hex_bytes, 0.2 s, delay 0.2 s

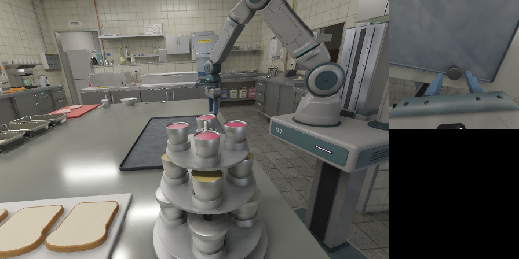R 90 248 999, 0 100 1, -33 -1 94, 54. Camera 1170, -2 33 94, 100 5 0

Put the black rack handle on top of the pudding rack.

80180285F800800800823
